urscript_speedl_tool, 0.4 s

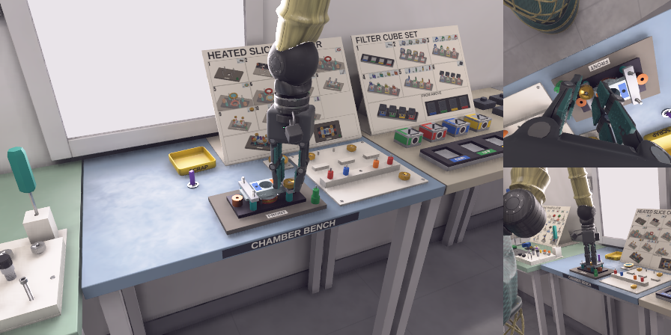R 67 370 632, 0 100 0, -95 0 31, 29. Base. Camera 440, -1 48 88, 100 2 0

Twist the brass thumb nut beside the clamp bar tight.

speedl(in_tool([0.000, 0.000, 0.002, -0.01, -0.01, -2.09]), a=5)
rq_move(189)
set_base([0.000, 0.000, 0.000])
